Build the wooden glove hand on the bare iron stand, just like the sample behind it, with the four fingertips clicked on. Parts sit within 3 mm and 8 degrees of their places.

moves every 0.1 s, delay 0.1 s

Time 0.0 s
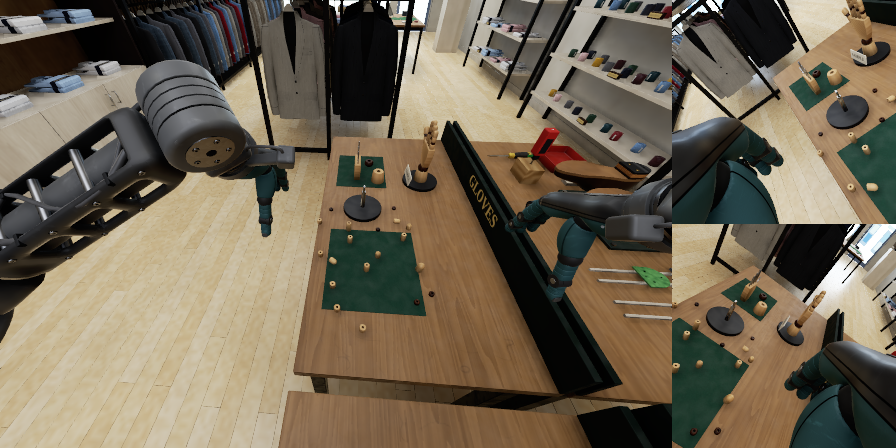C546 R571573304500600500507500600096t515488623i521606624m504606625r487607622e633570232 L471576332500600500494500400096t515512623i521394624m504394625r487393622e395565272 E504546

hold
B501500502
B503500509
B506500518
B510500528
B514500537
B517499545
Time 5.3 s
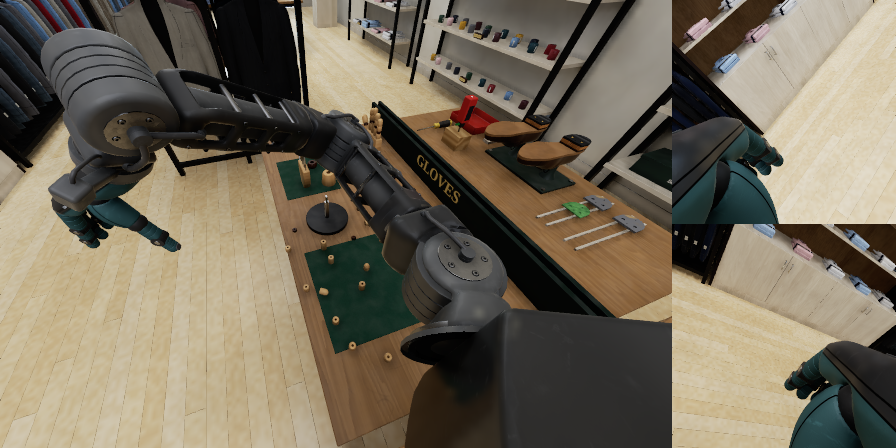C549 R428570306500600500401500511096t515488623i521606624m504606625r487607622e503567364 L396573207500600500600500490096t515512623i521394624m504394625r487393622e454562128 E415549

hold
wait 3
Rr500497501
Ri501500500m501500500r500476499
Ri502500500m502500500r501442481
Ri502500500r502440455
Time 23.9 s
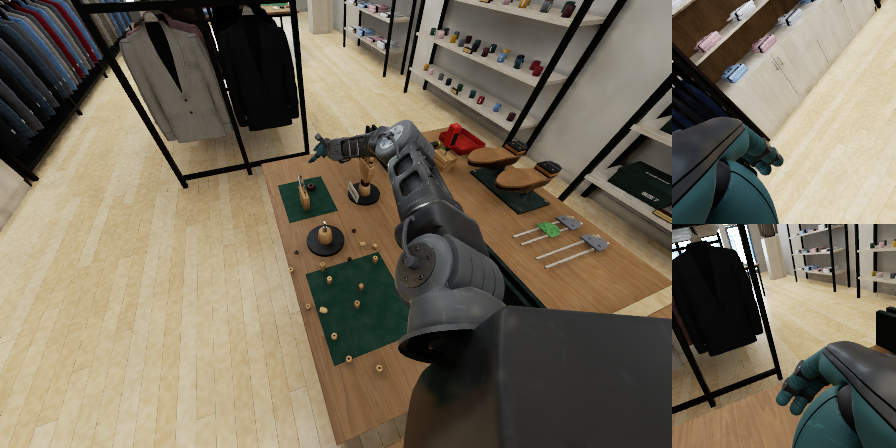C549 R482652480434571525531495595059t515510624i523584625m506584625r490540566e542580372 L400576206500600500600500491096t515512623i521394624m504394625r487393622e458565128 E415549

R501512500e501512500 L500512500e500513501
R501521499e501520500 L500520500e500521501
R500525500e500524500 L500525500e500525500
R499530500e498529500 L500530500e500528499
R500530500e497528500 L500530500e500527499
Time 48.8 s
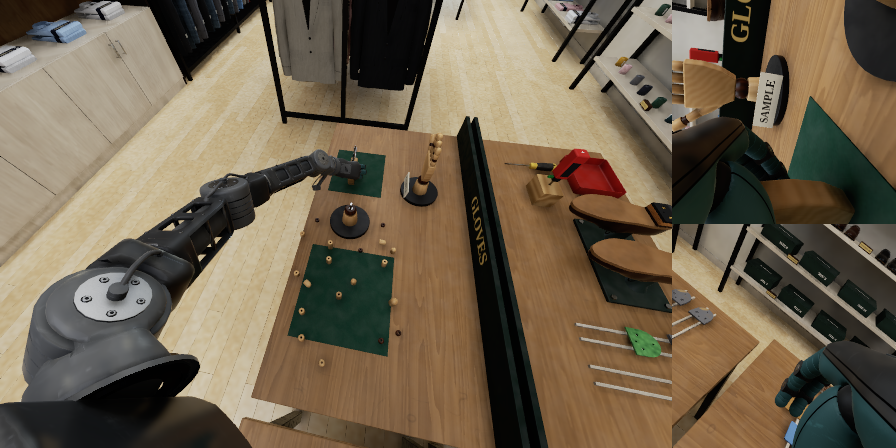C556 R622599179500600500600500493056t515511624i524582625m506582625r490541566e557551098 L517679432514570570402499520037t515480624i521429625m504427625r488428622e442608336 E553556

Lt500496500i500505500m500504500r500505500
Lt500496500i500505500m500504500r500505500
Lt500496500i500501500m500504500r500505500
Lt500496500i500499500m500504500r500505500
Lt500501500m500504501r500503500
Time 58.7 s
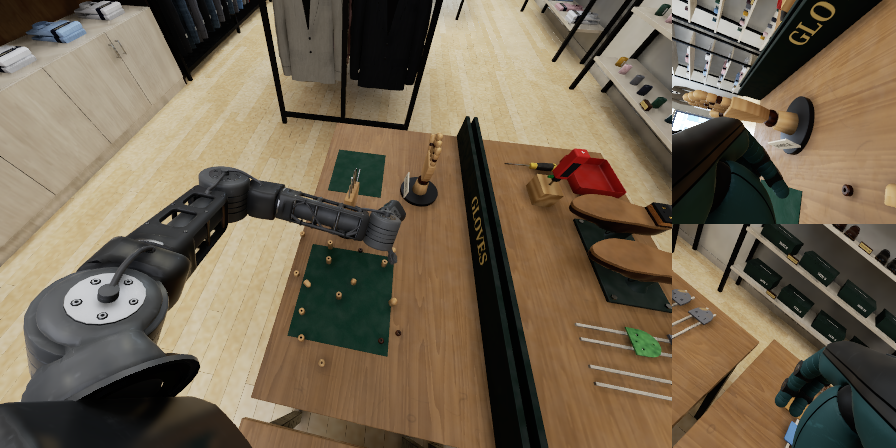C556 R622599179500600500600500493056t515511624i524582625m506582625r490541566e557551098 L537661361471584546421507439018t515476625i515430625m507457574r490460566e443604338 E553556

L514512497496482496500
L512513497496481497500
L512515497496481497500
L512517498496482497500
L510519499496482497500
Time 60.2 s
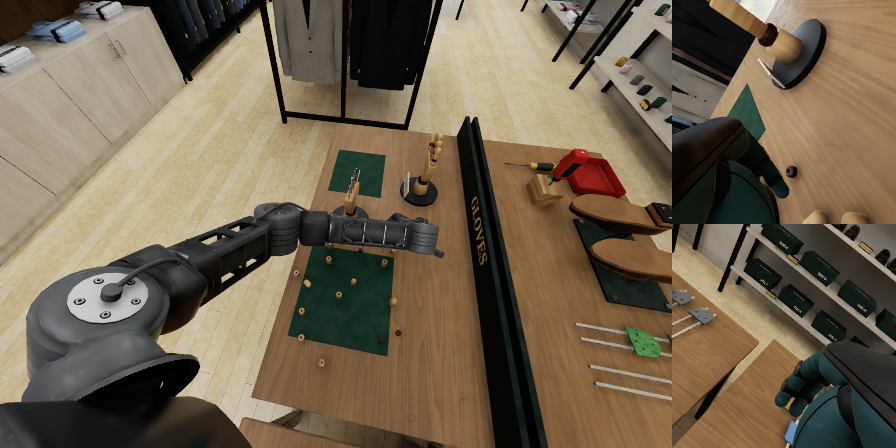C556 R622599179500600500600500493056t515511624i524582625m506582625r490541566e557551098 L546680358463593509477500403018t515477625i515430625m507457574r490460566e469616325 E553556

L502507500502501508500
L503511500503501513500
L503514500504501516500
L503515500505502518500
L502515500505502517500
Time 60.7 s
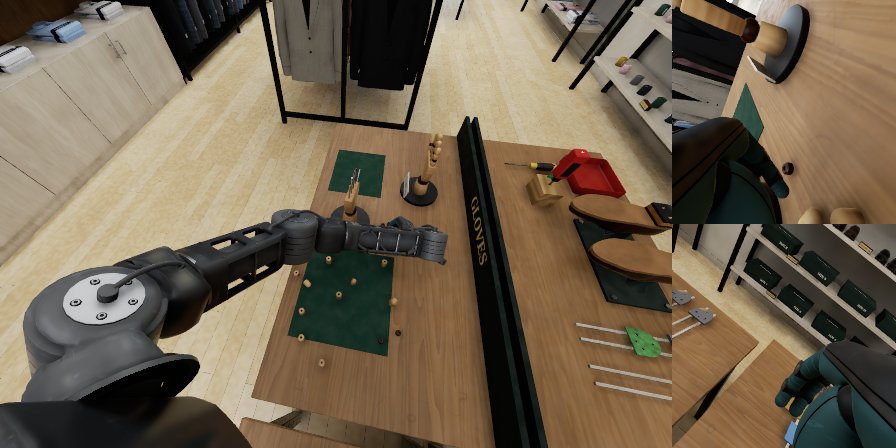C556 R622599179500600500600500493056t515511624i524582625m506582625r490541566e557551098 L546685359446583514475500403018t515477625i515430625m507457574r490460566e478615320 E553556

L499514501504502514500
L496514502503501510500t500493500i500504500
L492513503
L491511502t500493500i500504500
L493506502500500500500t500495500i500504500
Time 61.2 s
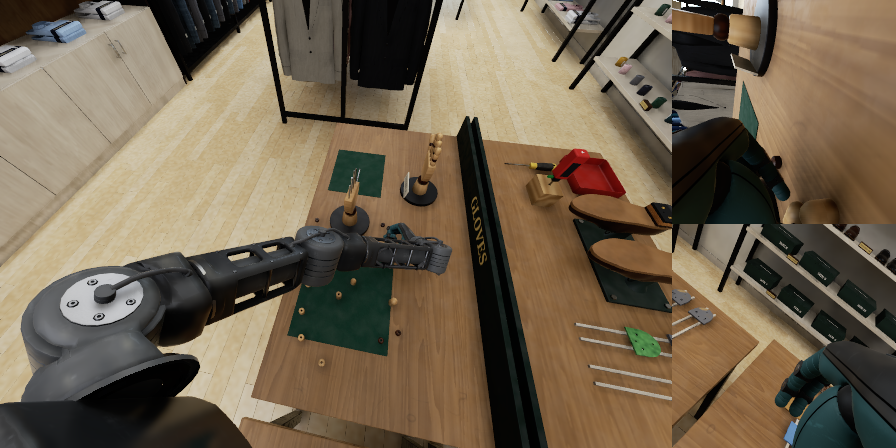C556 R622599179500600500600500493056t515511624i524582625m506582625r490541566e557551098 L544691360432571519474500404011t515471625i515433625m507457574r490460566e491616309 E553556

Lt500495500i500504500
Lt499495500i500504500
Lt499495500i500504500
Lt500496499i500504499m500500499r500500499
Lt501493497i501508497m500500497r500500497
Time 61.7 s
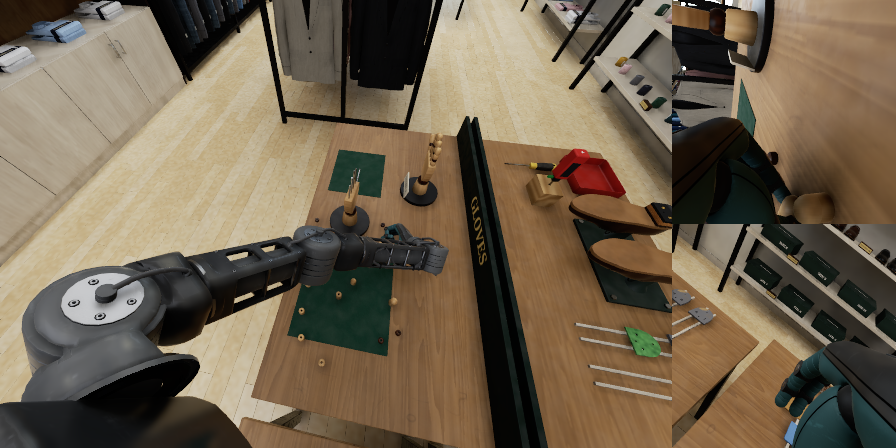C556 R622599179500600500600500493056t515511624i524582625m506582625r490541566e557551098 L543692360432571519473500404005t515466625i515436626m507457574r490460566e490616309 E553556

Lt502489495i502511496
Lm500500497r500500497
Lt502488496m500500497r500500497
Lt501489497i501510497m500500497
Lm500500497r500500497
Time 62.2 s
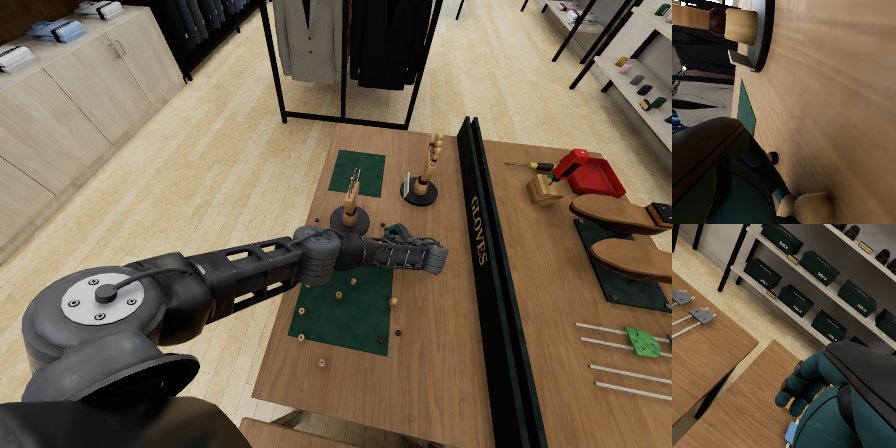C556 R622599179500600500600500493056t515511624i524582625m506582625r490541566e557551098 L543692360432571519473500404003t515465624i516437625m507456570r490460562e490616309 E553556

hold
Lm500500497r500499497
L500497501499500497500
L499494501498500492500m500500497r500499498
L497493502497500487500
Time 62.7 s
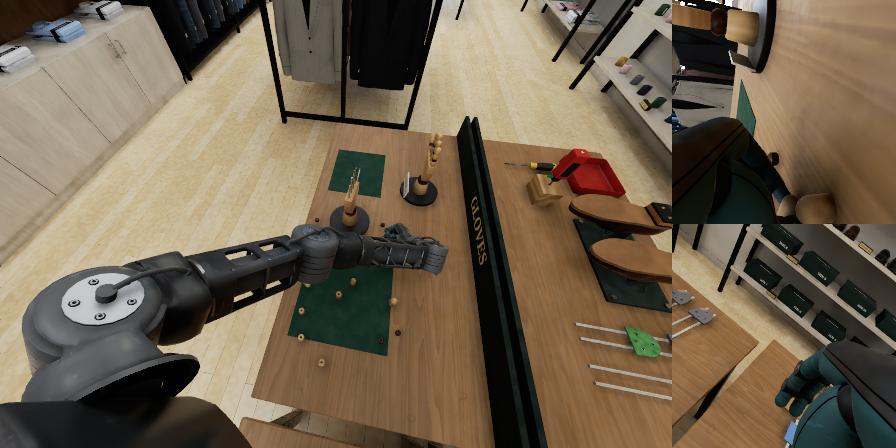C556 R623599179500600500600500493056t515511624i524582625m506582625r490541566e557551098 L543691360434573518473500404004t515465624i515438625m507456566r490459558e489616310 E553556

L496494501496500484500m500499498r500499498
L497495501495500482500
L497494501494500481500
L496495502494500481500e463499520
L496496502494500481500
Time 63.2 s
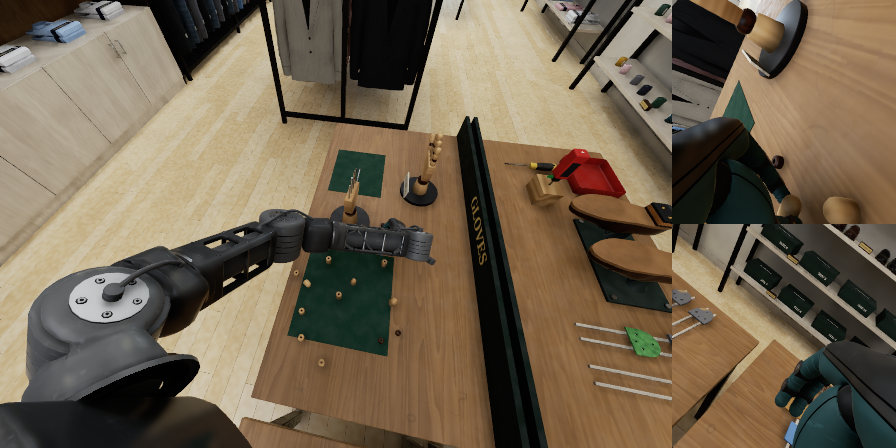C556 R622599179500600501600500493056t515511624i524582625m506582625r490541566e557551098 L543689361459590512473500404004t515465624i515438625m507455564r490458556e471618322 E553556

L496496501495500480500
L496497501495500480500
L495498501495500480500
L496499502494500480500
L496500502494500481500
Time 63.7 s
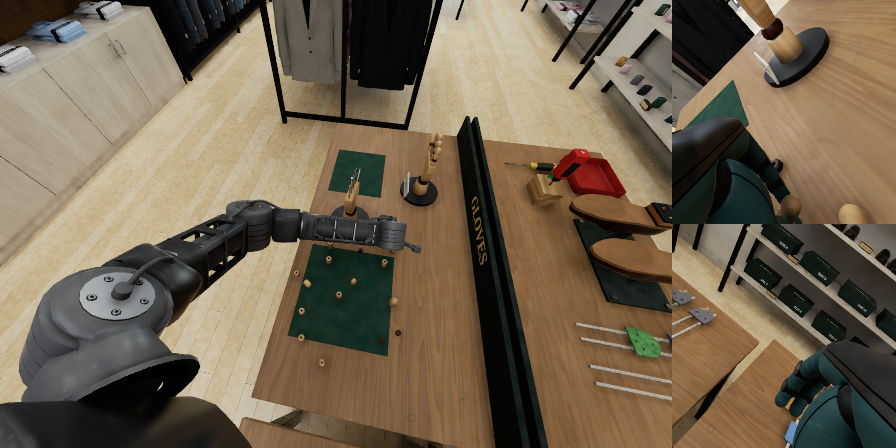C556 R622599179500600501600500493056t515511624i524582625m506582625r490541566e557551098 L542688361496600502473500404004t515465624i515438625m507455564r490458556e448618330 E553556

L496500502494499481500
L496501501495499480500
L495502502495500480500
L495503502495500480500
L496503502495500480500e474497499
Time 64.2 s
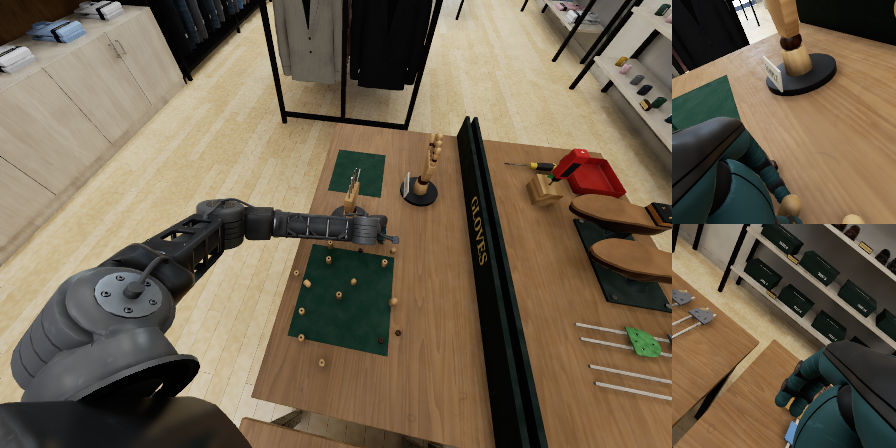C556 R622599179500600501600500493056t515511624i524582625m506582625r490541566e557551098 L541688361526596493473500404004t515465624i515438625m507455564r490458556e436618330 E553556

L496504501495500480500
L496504501495500480500
L497505501495500481500
L497505501495500482500
L497505501496500484500
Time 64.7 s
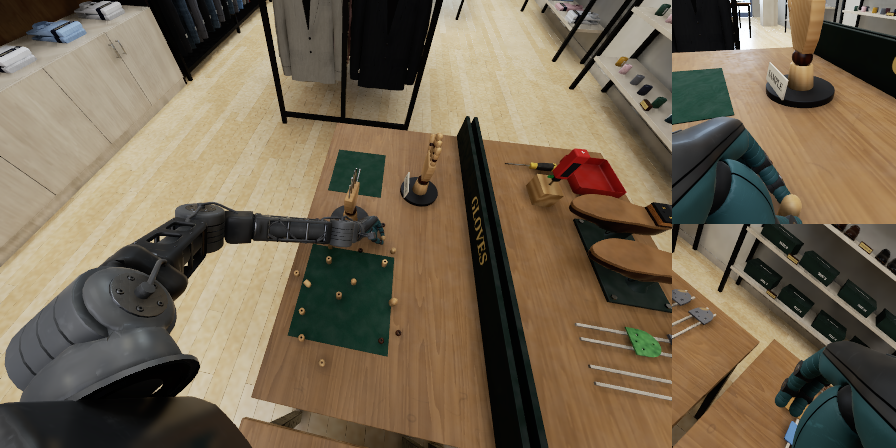C556 R622599179500600501600500493056t515511624i524582625m506582625r490541566e557551098 L541689361557581485474500404004t515465624i515438625m507455564r490458556e425619328 E553556

L498505501497500488500
L499506500498500493500
L500506500t501492498i501508498m500500499r500499500
L500505500t500497499i500503499
Lt500501500i500499500m500500501r500501500
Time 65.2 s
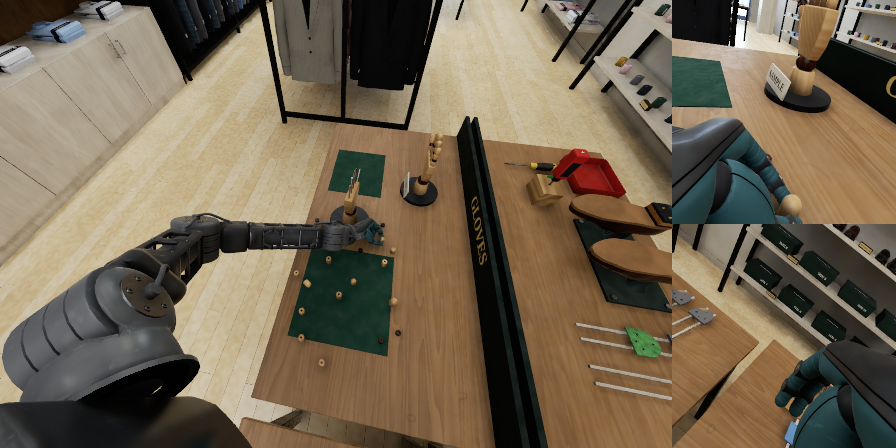C556 R622599179500600500600500493056t515511624i524582625m506582625r490541566e557551098 L540692361568571481473500404004t515466624i515437625m507455563r490457556e421623323 E553556

Lt500503500i500497500m500500501r500501500
Lt500505500i500495500
Lt500510500i500493500m500499503r500501504
Lt500508500i500496500m499500506r500501507
Lt500505500m499500506r500501508
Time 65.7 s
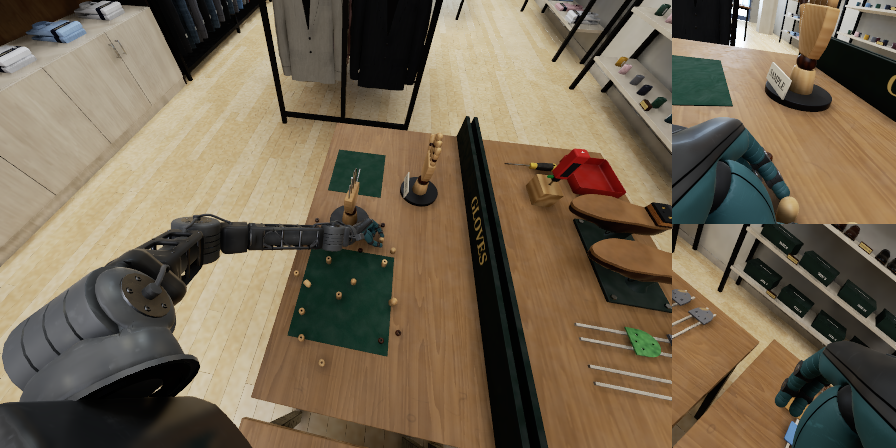C556 R622599179500600500600500493056t515511624i524582625m506582625r490541566e557551098 L540692361568571482473500404016t515473624i515431625m507455565r490459558e421624323 E553556

Lm499500505r500501506
Lm500500502
Lm500500502r500500502
Lm500500502
hold
L499498500m500500502
L495490502
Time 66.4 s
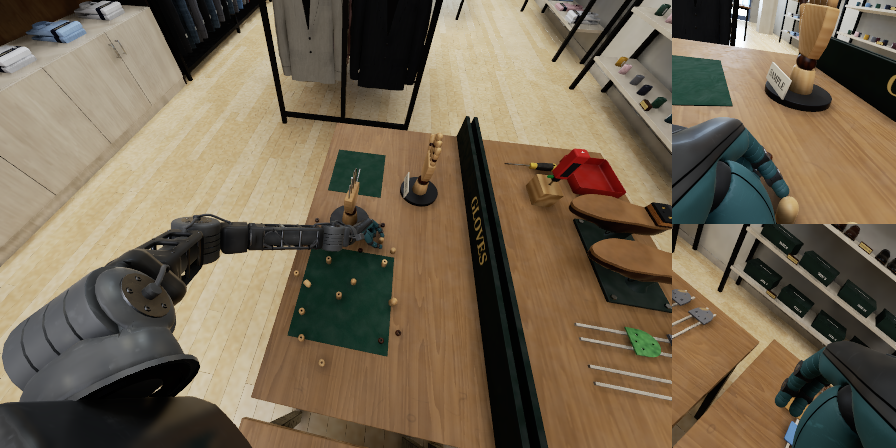C556 R622599179500600500600500493056t515511624i524582625m506582625r490541566e557551098 L540692361568571482473500404019t515476624i515430625m506456572r490460566e421624323 E553556

L489480501m500501501
L484474490503502504500
L482473475505504509500
L483479463507506513500e482473512
L484485459508507515500
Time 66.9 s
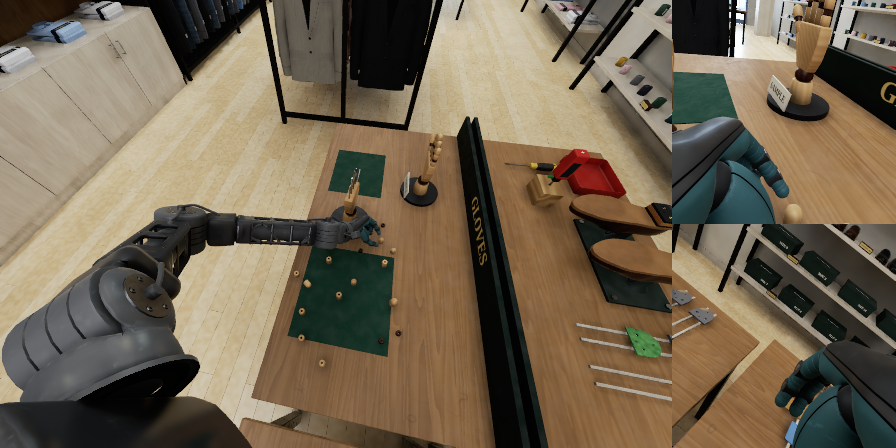C556 R622599179500600501600500493056t515511624i524582625m506582625r490541566e557551098 L535683357563575483471502404018t515476624i515430625m506457574r490460566e414616326 E553556

L483490460509508516500
L482492463509508517500
L480494467510508517500
L480494469509507516500
L478496471509507516500
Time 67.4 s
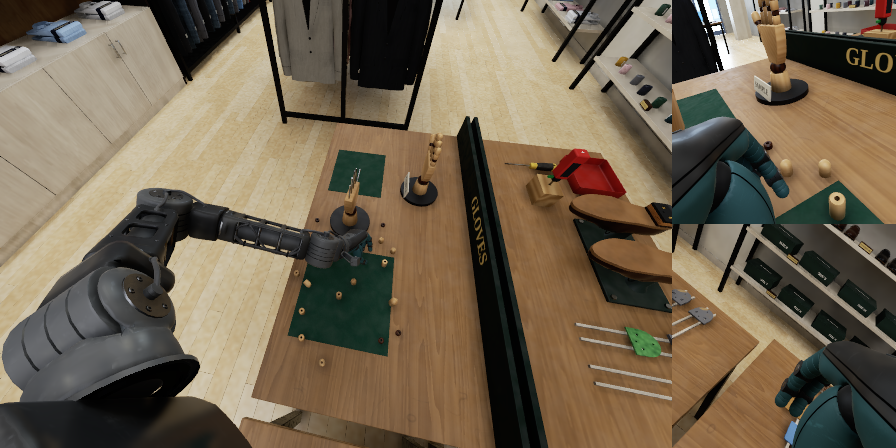C556 R622599179500600500600500493056t515511624i524582625m506582625r490541566e557551098 L524677338538592490458508410018t515476624i515430625m506457574r490460566e409608329 E553556

L476496473509508516500
L474497475509508517500
L472497478509507517500
L471498479509507516500
L468499481509507516500
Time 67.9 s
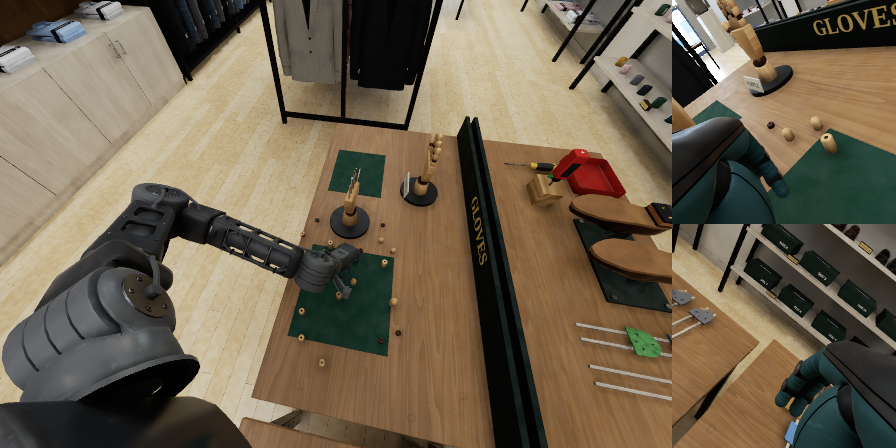C556 R622599179500600500600500493056t515511624i524582625m506582625r490541566e557551098 L511676325510599503444508417018t515476624i515430625m506457574r490460566e408606330 E553556

L464501484509507516500e495492502
L461502488509507516500
L460504493509507516500
L460507495508506515500
L467509498506505511500
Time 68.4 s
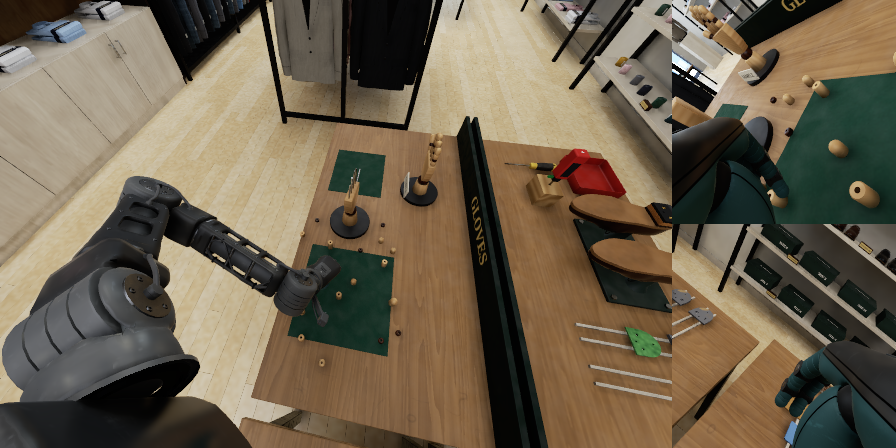C556 R622599179500600500600500493056t515511624i524582625m506582625r490541566e557551098 L491676319484597519433504426018t515476624i515430625m506457574r490460566e404602330 E553556

L477510501504503507500
L489508502502502504500
hold
hold
hold
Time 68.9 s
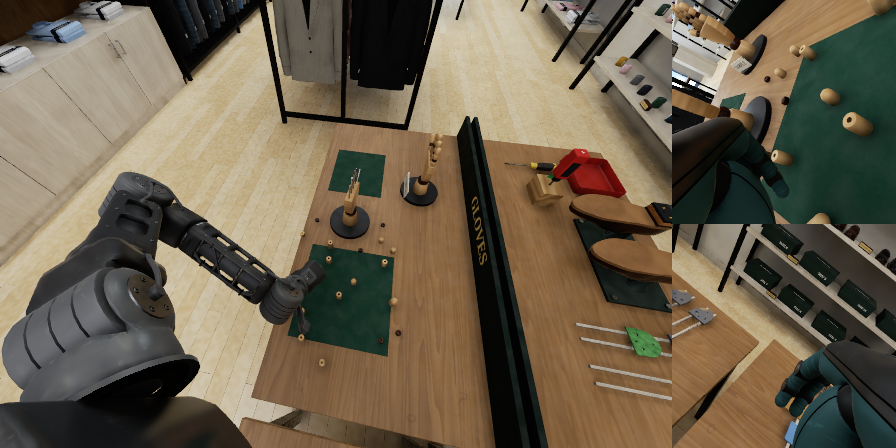C556 R622599179500600500600500493056t515511624i524582625m506582625r490541566e557551098 L480679319474593527428500430018t515476624i515430625m506457574r490460566e401599330 E553556

L501503500503499503500
L502507499507499506500
L503512497510500510500
L503514497511500512500
L503515498513499513500
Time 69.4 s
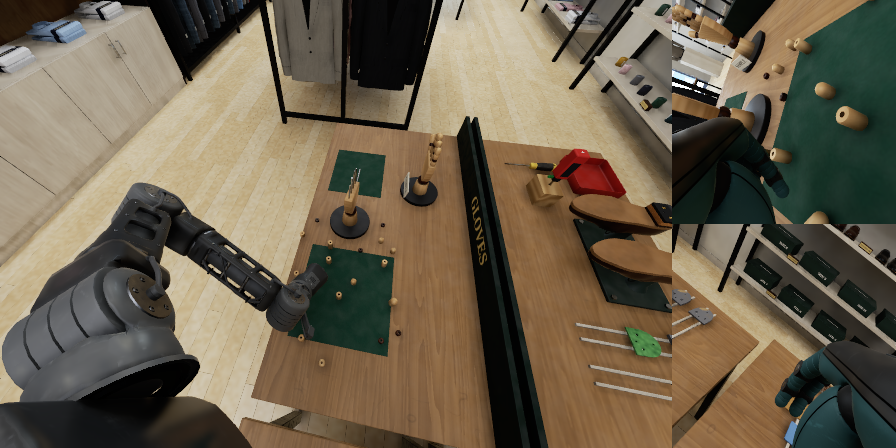C556 R622599179500600500600500493056t515511624i524582625m506582625r490541566e557551098 L481682319467588534429500430018t515476624i515430625m506457574r490460566e405607328 E553556

L502515498513499513500
L500515500510500511500
L497515503507500507500t500495500i500504500
L494513506504500504500
L494510506
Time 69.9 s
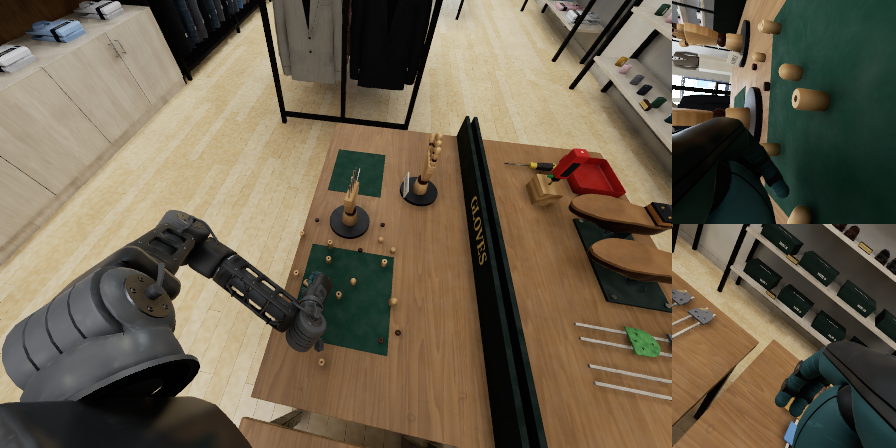C556 R622599179500600500600500493056t515511624i524582625m506582625r490541566e557551098 L480689319451572549429500429017t515476624i515431625m506457574r490460566e413621322 E553556

L496506504t500496500i500504500
Lt500496500
Li500504500
Lt500496500i500504500
Lt500496500i500504500
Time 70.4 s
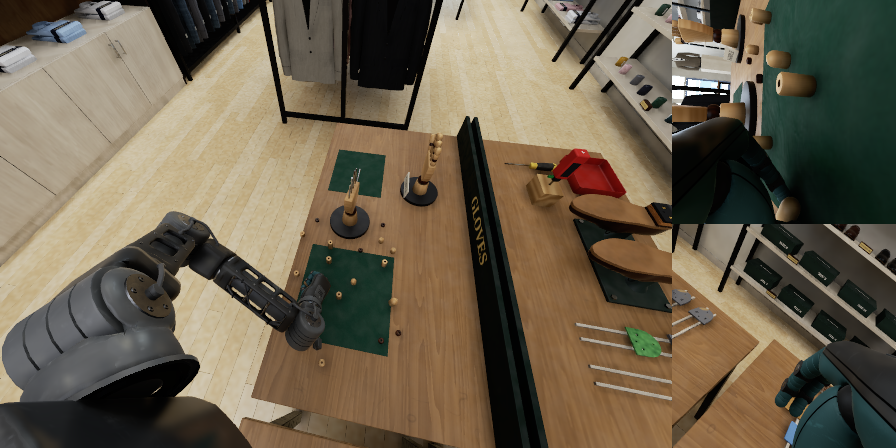C556 R622599179500600500600500493056t515511624i524582625m506582625r490541566e557551098 L479692321450571550429500429007t515469624i516436625m506457574r490460566e413621322 E553556

Lt500498500i499500500
Lt500497499i500504499
Lt501493497i501508497m500500498r500500497
Lt501490496i502512496m500500497
Lt501490497m500500497r500500497
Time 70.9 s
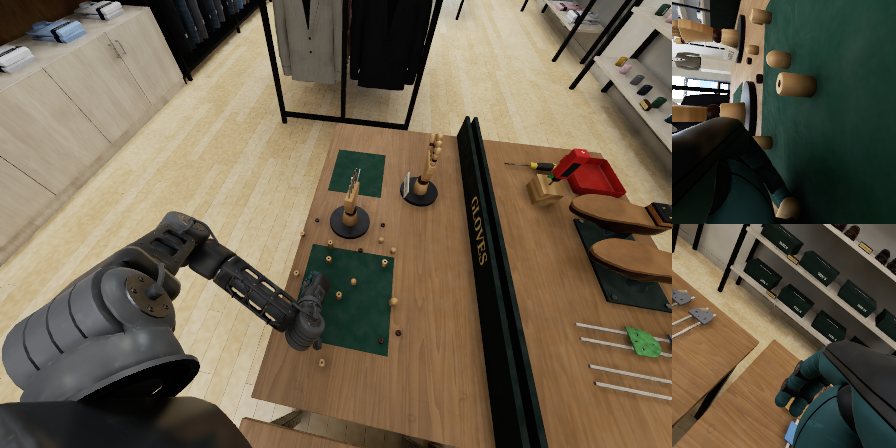C556 R622599179500600500600500493056t515511624i524582625m506582625r490541566e557551098 L479692321450571550429500429005t515467624i515438625m506457573r490460565e413621322 E553556

Lt501489497m500500497r500500497
Lm500500497
Lm500500497r500500497
L500497500497502499500
L500494501493504498500m500500497r500499497
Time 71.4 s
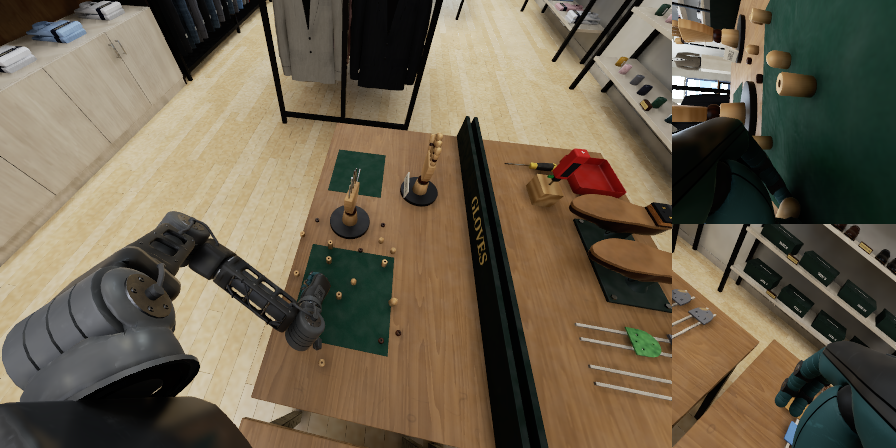C556 R622599179500600500600500493056t515511624i524582625m506582625r490541566e557551098 L479692321450571550429500429004t515467624i516439625m506456569r490460561e413621322 E553556

L499493502489507498500
L499494503486509498500
L499495502483510497500t501490497m500500497r500499498
L499495502482510496500
L499495502482510496500
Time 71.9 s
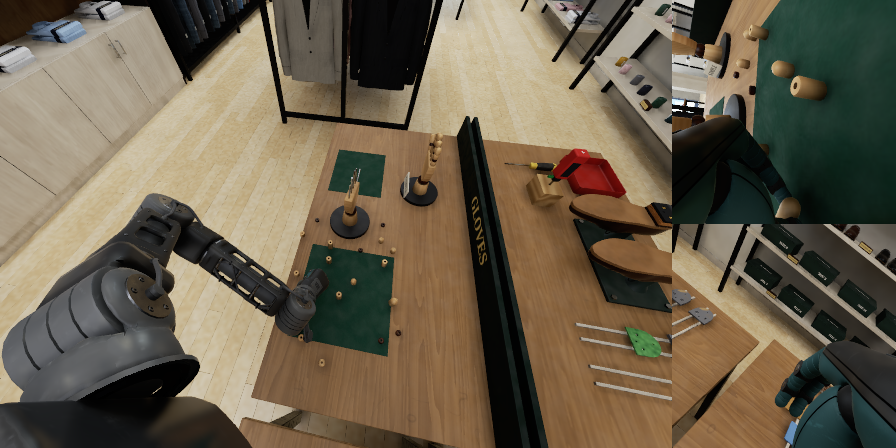C556 R622599179500600500600500493056t515511624i524582625m506582625r490541566e557551098 L479689321458581540421489440004t515467624i516439625m506456565r490458557e406609327 E553556

L499496503482510497500m500499499r500499499
L499497503482510497500
L500497503482510497500
L500498503482511496500
L500498503482511496500
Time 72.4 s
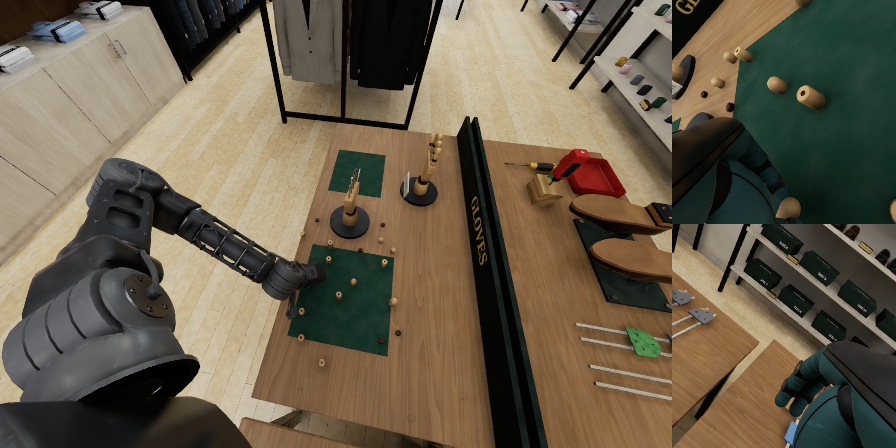C556 R622599179500600501600500493056t515511624i524582625m506582625r490541566e557551098 L478688322468593519411477460005t515467624i516439625m506455563r490457556e399590332 E553556

L499498503482510497500
L499499503482510497500
L500500503482510496500
L500500503482510496500
L500500503483510497500
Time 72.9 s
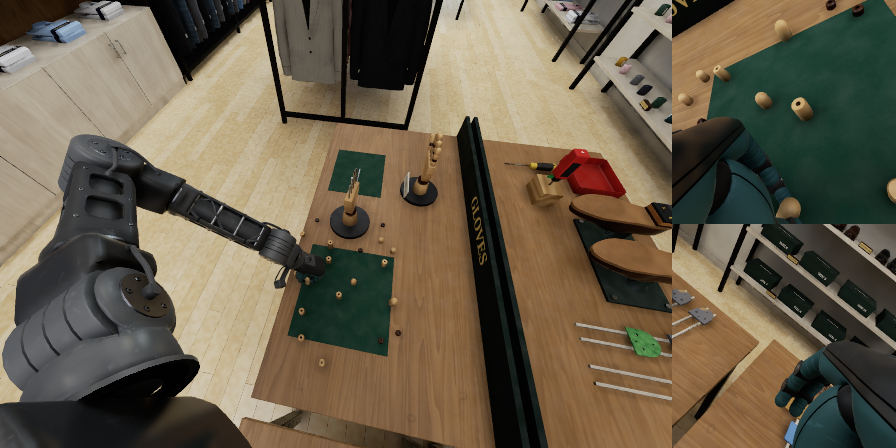C556 R622599179500600500600500493056t515511624i524582625m506582625r490541566e557551098 L478687322475597494405474485005t515467624i516439625m506455563r490457556e397579333 E553556

L500500503484509497500
L500501501483510497500
L500502501482510497500
L501502501482511497500
L501502502482511496500
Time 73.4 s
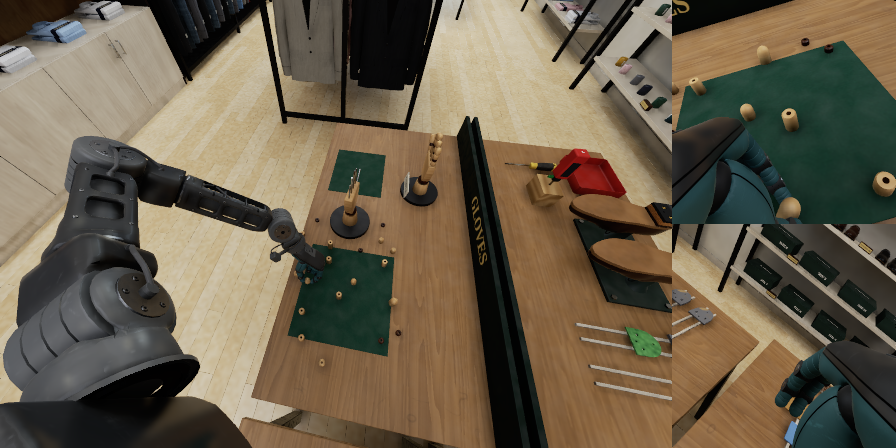C556 R622599179500600500600500493056t515511624i524582625m506582625r490541566e557551098 L478688323476592470403478508005t515467624i516439625m506455563r490457556e398581333 E553556

L501502502482511496500
L501503501482510497500
L501504501482510497500
L501504501483510497500e520528500
L501503501485509497500e520524500
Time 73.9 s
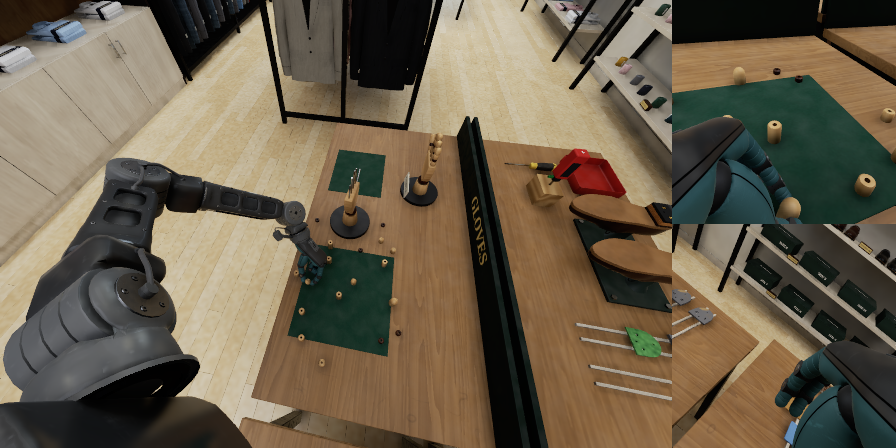C556 R622599179500600500600500493056t515511624i524582625m506582625r490541566e557551098 L479689323474581447406490531005t515467624i516439625m506455563r490457556e404594333 E553556

L501503501488507498500
L500505501492505499500
L499507500t500491497i501509497
L500505500t500496499i500504499
L500503500500500500500t500501500i500499500
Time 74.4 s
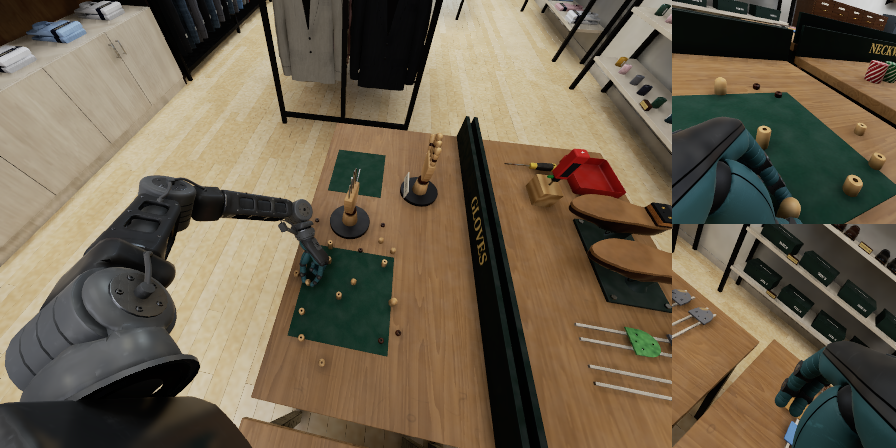C556 R622599179500600500600500493056t515511624i524582625m506582625r490541566e557551098 L479691323470571436409500542005t515467624i515439625m506455563r490457556e412604333 E553556

Lt500503500i500497500
Lt500504500i500496500
Lt500508500i500493500m500500502r500501503
Lm500501507r500503506
Lm500502508r500502508
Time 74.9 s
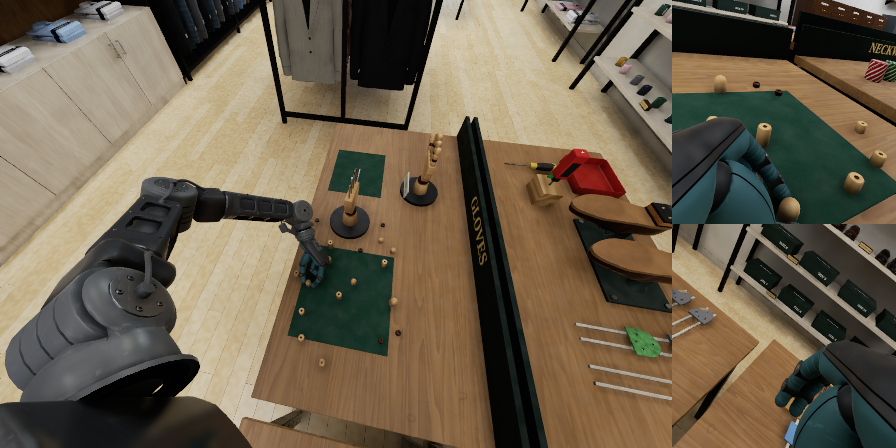C556 R622599179500600500600500493056t515511624i524582625m506582625r490541566e557551098 L479691323470571436409500542012t515472624i515434625m506455563r490457556e412604333 E553556

Lm500501507r500501506
Lm500500505r500500504
Lm500500502
Lm500499502r500500502
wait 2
L501495502
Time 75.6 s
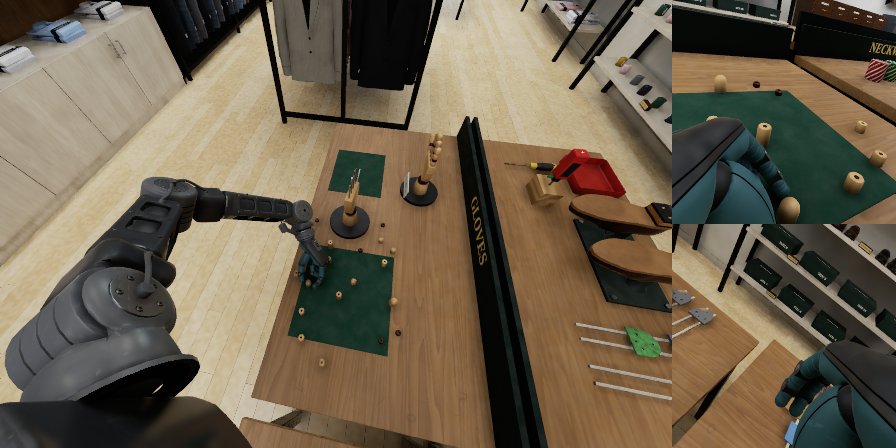C556 R622599179500600500600500493056t515511624i524582625m506582625r490541566e557551098 L479691323470571436409500542018t515476624i515430625m507456574r490460566e412604333 E553556

L503488506
L504483508
L504484508
L502489505
hold
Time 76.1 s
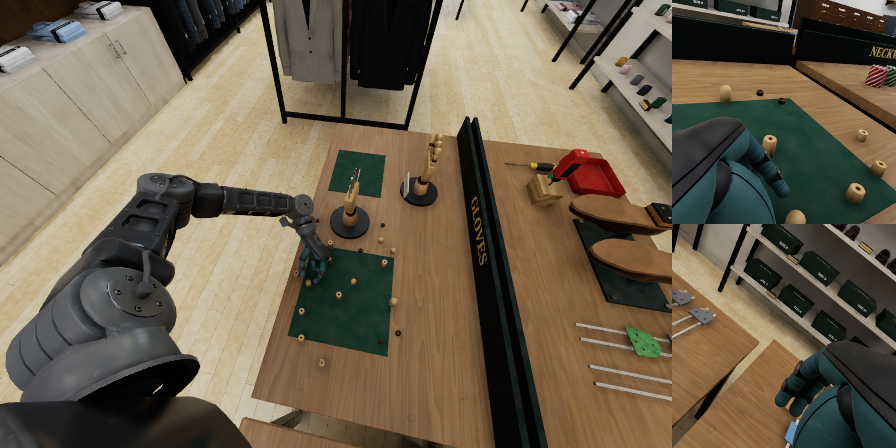C556 R622599179500600500600500493056t515511624i524582625m506582625r490541566e557551098 L480685326470571436409500542018t515476624i515430625m507456574r490459566e412602334 E553556

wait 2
Li500499501
Lt500505502i500493502m499500507
Lt500517502i502482502m498493527
Lt500528500i505473500m497469545
Lt500529497i506473497m499445542
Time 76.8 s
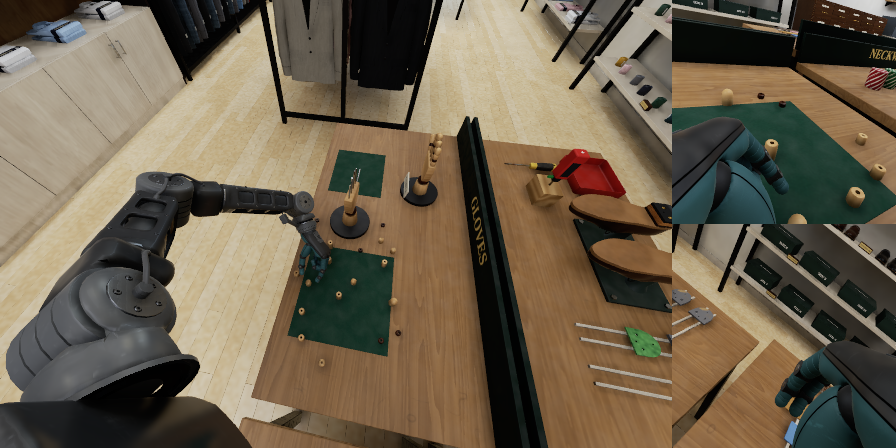C556 R622599179500600500600500493056t515511624i524582625m506582625r490541566e557551098 L480685326470571436409500542029t515483626i516422627m506456584r490459566e412601334 E553556

Lt500520497i506483497m499451523
Lm503466505
Lm502485499
hold
hold
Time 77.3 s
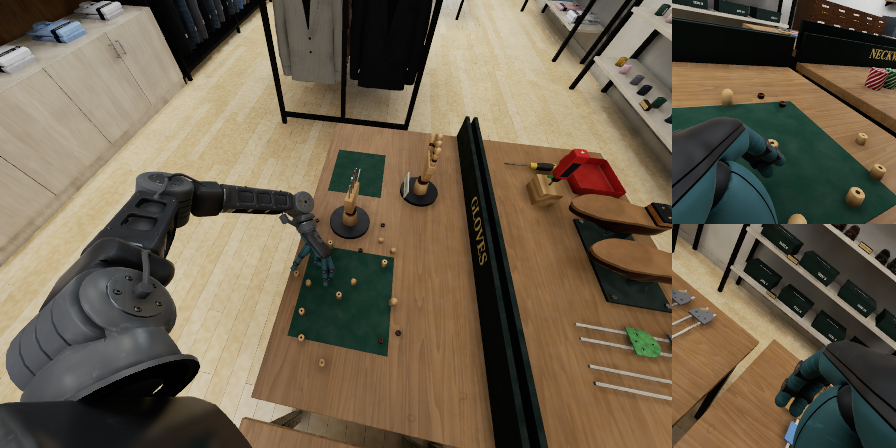C556 R622599179500600500600500493056t515511624i524582625m506582625r490541566e557551098 L480685326470571436409500542096t515512623i523395624m505396625r490459566e412601334 E553556

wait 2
L499499501t500498501i500502501m500502501
L497495509503500499500t500484501i500514501m500513500
L495490520507499497500i500511501
L493485530512499495500t501488501i500510500m501511500
L491483534515499494500i501509499m501512500
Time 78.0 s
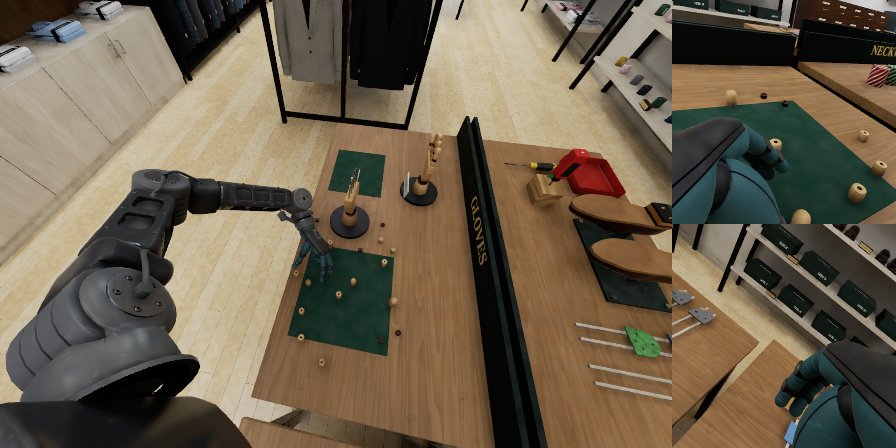C556 R622599179500600500600500493056t515511624i524582625m506582625r490541566e557551098 L479683330472574439409500542082t514502624i523406626m506404625r490459566e410599334 E553556

L490483534517498493500t500498499i501510500m500512500
L490484534518498492500t500499498i500511500m500512500
L490485533518498492500t500494499i500512500m500512500
L491487533518498492500t500491499i500512500m500512500
L491490533518498492500t500490500i500511500m500511500
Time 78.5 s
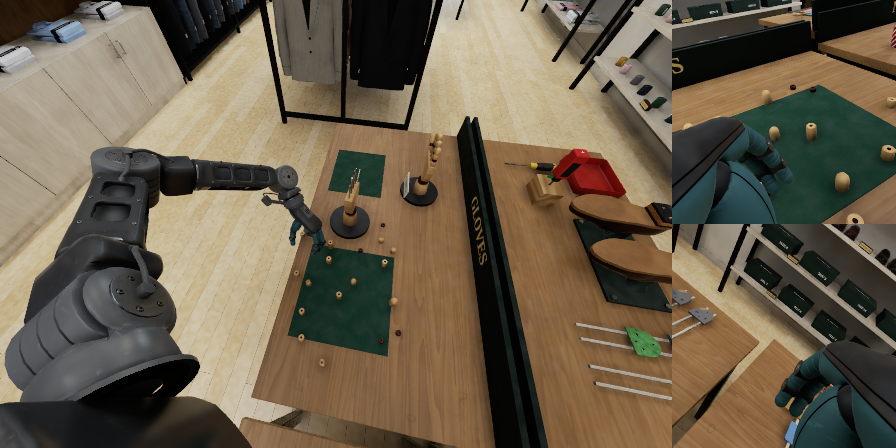C556 R622599179500600501600500493056t515511624i524582625m506582625r490541566e557551098 L475675348484591463408499539057t515493625i524421626m506421625r490459566e402585335 E553556

L491493534518499493500t500489500i500506500m500505500
L490500534517499493500t500489500i500504500m500503500
L491508533516498493500t500497500
L493516523512498495500t500497499i500504499m500503499r500500499
L497519511508499497500t500496500i500500499m500501500r500501500
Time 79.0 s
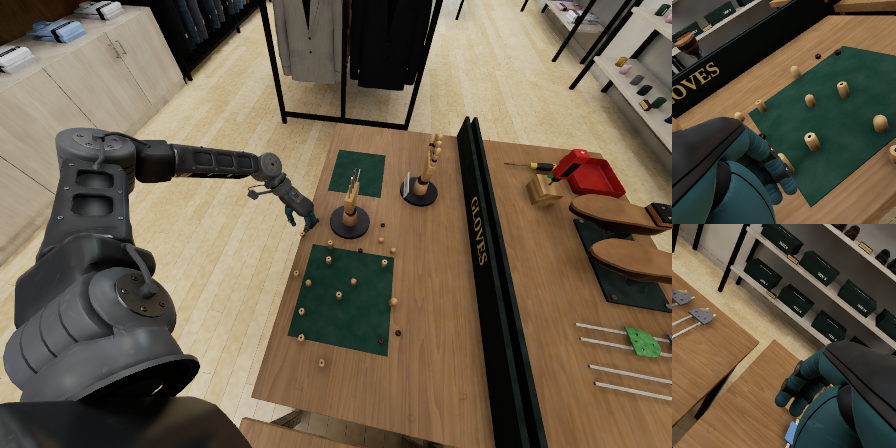C556 R622599179500600501600500493056t515511624i524582625m506582625r490541566e557551098 L471674367497600492407500536032t515479624i524432626m506432625r490459566e397576333 E553556

L500513503504500498500t500496500i500501500m500501500
L500505500502500499500t500493499i499502500m500502499r500500498
Lt500499500i500499500m499500500r500499500
Lt500499500m500499500
L500502500t500501501m500498501r500500501
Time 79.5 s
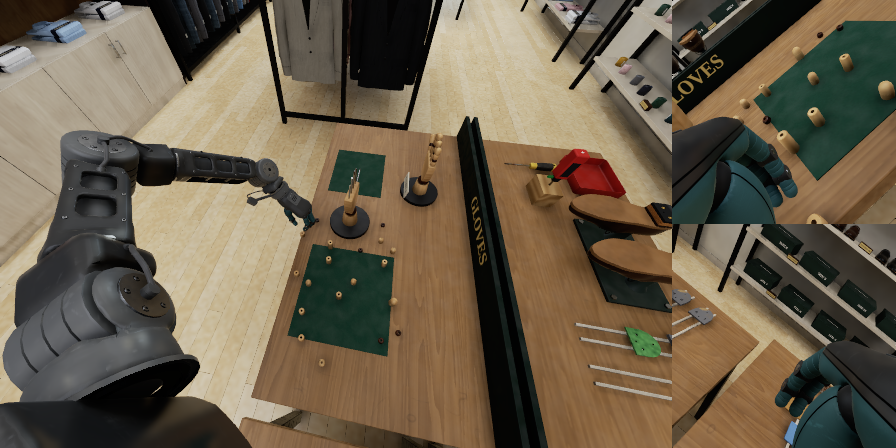C556 R622599179500600500600500493056t515511624i524582625m506582625r490541566e557551098 L470679370500600500407500536024t515473624i523435625m506434624r490460565e397578333 E553556

L500510498
L500520497
L500525496
L500525497t500494500i500503501m500505500
L500520499t500493500
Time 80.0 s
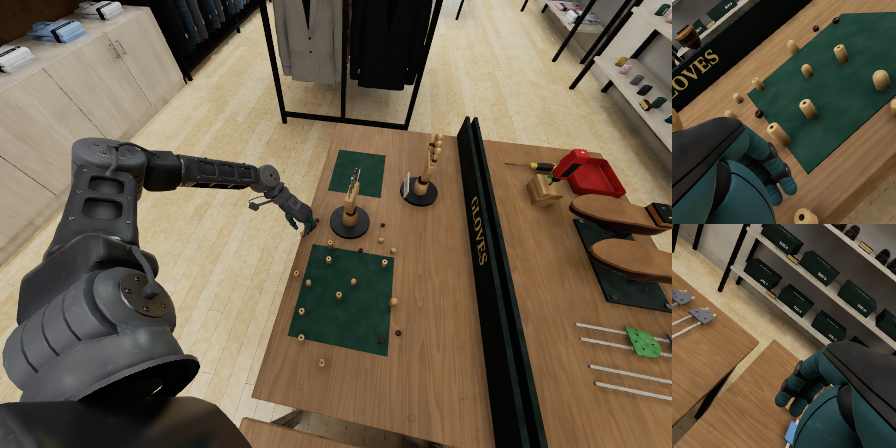C556 R622599179500600500600500493056t515511624i524582625m506582625r490541566e557551098 L470686369500600500407500536027t515474625i524432625m506432625r490460566e399582333 E553556

L500514500i500504500m500505500
L500507500t500494500i500506500m500505500
Lt500495500i500506500m500505500
Lt500495500i500506500m500505500
Lt500497499i499502499m500501499
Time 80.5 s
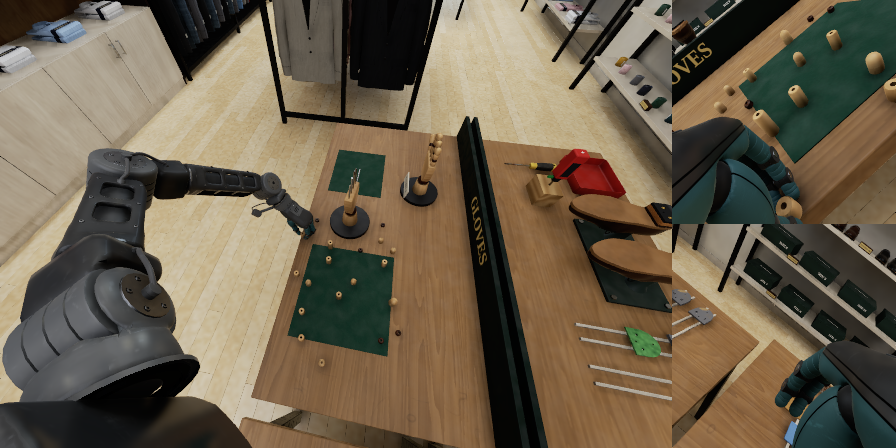C556 R622599179500600500600500493056t515511624i524582625m506582625r490541566e557551098 L470692369500600500407500536012t515466625i524438626m506440626r490460566e400587333 E553556

Lt500491497i499504498m500503498r500500499
Lt501484494i498507497m500506497r500500497
Lt502481493i499509497m500508496
Lt502483494i498510497r500500497
Lr500500497
